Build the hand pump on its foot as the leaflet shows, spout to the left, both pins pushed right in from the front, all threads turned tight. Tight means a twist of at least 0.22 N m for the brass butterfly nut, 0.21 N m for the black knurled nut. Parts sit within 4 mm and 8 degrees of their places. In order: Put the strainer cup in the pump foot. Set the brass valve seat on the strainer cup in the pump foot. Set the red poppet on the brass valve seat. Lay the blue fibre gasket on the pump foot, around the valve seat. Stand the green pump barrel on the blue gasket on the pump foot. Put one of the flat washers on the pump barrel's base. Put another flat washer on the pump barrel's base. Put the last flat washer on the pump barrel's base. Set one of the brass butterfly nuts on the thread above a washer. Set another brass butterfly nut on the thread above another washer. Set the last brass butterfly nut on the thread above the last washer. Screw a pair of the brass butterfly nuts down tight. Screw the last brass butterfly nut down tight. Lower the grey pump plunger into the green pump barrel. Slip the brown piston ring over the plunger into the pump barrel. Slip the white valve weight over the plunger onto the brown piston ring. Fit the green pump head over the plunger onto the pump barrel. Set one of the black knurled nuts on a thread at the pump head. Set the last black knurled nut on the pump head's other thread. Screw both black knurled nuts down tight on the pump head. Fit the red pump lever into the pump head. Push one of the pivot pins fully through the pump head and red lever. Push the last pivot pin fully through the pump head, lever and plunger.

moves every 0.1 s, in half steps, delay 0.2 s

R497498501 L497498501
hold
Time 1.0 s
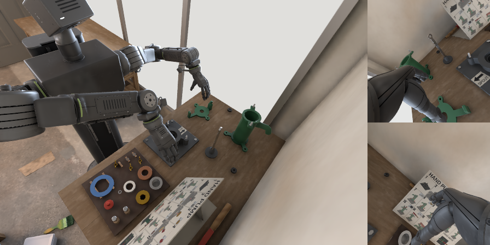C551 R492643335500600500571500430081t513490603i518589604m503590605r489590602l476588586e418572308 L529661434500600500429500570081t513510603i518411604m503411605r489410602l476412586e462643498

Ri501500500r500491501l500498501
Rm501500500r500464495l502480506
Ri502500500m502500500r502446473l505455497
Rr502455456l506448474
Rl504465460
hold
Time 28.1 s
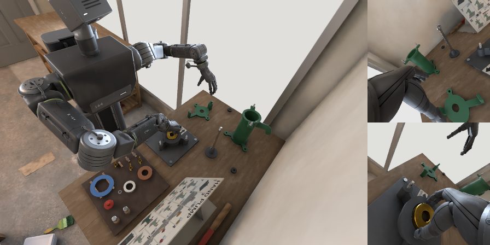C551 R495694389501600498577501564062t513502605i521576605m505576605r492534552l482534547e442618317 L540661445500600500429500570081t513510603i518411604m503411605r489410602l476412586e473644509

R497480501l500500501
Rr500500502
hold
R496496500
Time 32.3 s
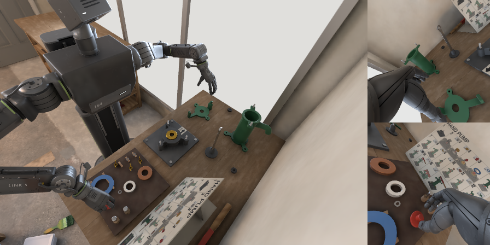C551 R434694302500600500594500465030t512518605i520560605m505561605r492534555l482533550e345617298 L540661445500600500429500570081t513510603i518411604m503411605r489410602l476412586e473643509

R496524502
R496534502
R497532501
R499522502
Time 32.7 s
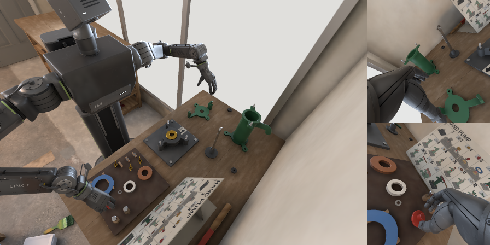C551 R434696302500600500594500465030t512518605i520561605m505561605r492534555l482533550e346618298 L540661445500600500429500570081t513510603i518411604m503411605r489410602l476412586e473643509

R499510502
hold
hold
Rt500504499i500498500m500498500
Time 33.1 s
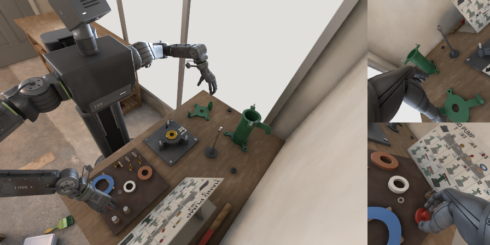C551 R434700302500600500594500465030t512518605i520560605m505561605r492534555l482533550e347619297 L540661445500600500429500570081t513510603i518411604m503411605r489410602l476412586e473643509

Rt500507499i500496500m500496500
Rt500506500i500496500m500496500
Ri500496500m500495500
Rt500503500i500495500m500496500
Rt500504500m500496500
Rt500505500i500495500m500495500
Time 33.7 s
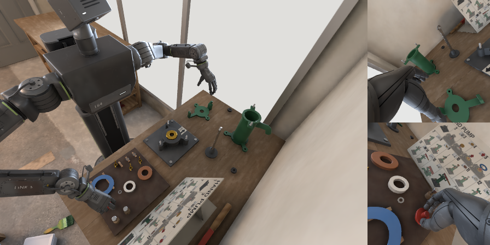C551 R434700302500600500594500465019t512524605i520556605m505556605r492534555l482533550e347619297 L540661445500600500429500570081t513510603i518411604m503411605r489410602l476412586e473643509

Ri500495500
Rt500505500i500495500m500495500
Rt500501500i500495500m500495500
Ri500499500m500495500
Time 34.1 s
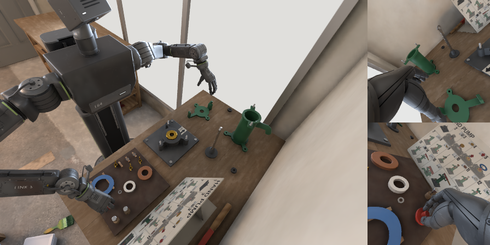C551 R434700302500600500594500465010t512528605i520551605m505551605r492534555l482533550e347619297 L540661445500600500429500570081t513510603i518411604m503411605r489410602l476412586e473643509

Rt501506498i499498499m500499499l500500499
Rt501512496i499497498m500498498r500500498l500500498
Rt501514495i499495498l501500498
Rt501510497i499495498m500497498r500500497l501500498
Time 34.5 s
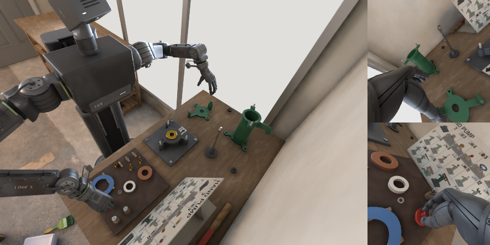C551 R434700302500600500594500465008t512528605i520549606m505549606r492534555l482533550e347619297 L540661445500600500429500570081t513510603i518411604m503411605r489410602l476412586e473643509

Rm500496498l501500498
Rm500495498r500500498
Rr500500498l500500498
Rr500500498l500500498
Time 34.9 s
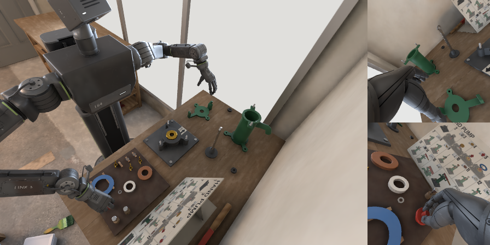C551 R434700302500600500594500465007t512530604i520549605m505550605r492534553l483533547e347619297 L540661445500600500429500570081t513510603i518411604m503411605r489410602l476412586e473643509

Rt501510497r500500498
Rr500500498l500501498
R501488503r500500498
R501466505t502511497r500501498l500501498
R515448522501490498500
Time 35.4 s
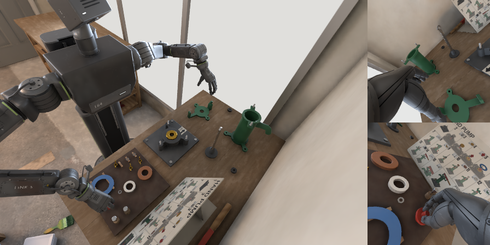C551 R434700302500600500594500465007t512530604i520549605m505549605r492533550l482533545e347619297 L540661445500600500429500570081t513510603i518411604m503411605r489410602l476412586e473643509

R536442553501478498500i499494498l500501499
R555442580500466500500t501511496m499494497r500501499
R568444599500458500500t501512496i499493498
R572444604500456500500e592482465
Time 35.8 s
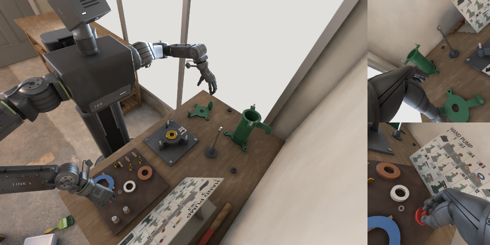C551 R437692307500600500596500472007t513530605i520549605m505550605r492534548l482535543e347617297 L539661445500600500429500570081t513510603i518411604m503411605r489410602l476412586e473643509

R572446608500454500500t501511496m500495498r499501499e608474465
R573448609500454500500
R573454609500454500500
R574460612501454498500
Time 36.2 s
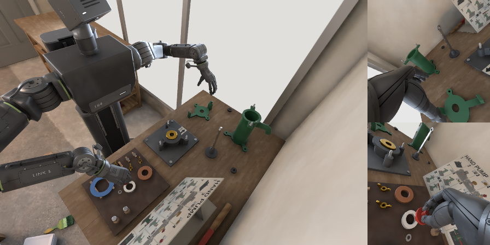C551 R450683324500600500600500497006t513531604i521549605m505549605r492535547l482535543e361615291 L540661445500600500429500570081t513510603i518411604m503411605r489410602l476412586e473643509

R576466613503454499500
R578474614503452499500e648478511
R578482614501452498500e652476525
R578492617501452498500e648482535
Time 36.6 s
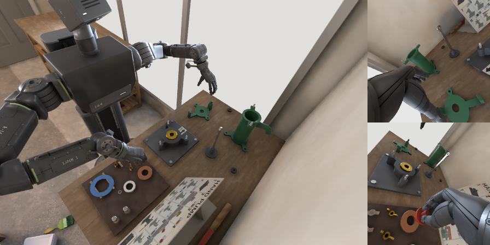C551 R463677342500600500597501524006t513531604i521549606m505549605r491536547l482535543e384611288 L540661445500600500429500570081t513510603i518411604m503411605r489410602l476412586e473643509

R578500617501454498500e644486546
R578508617501454498500e638494557
R578514614501456498500e633498570
R578516614501454498500e625498579
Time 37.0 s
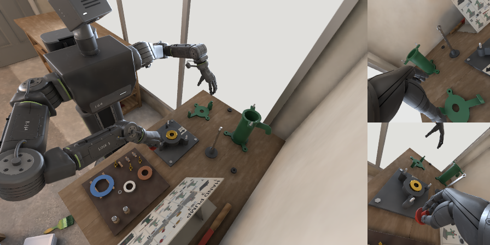C551 R474676359499600500589501546006t512531604i521549606m505549605r491536547l482535543e409607293 L540661445500600500429500570081t513510603i518411604m503411605r489410602l476412586e473643509

R578518614501456498500e618502588
R569526600502460497500e597510584
R553540577502470497500
R533542547502480497500
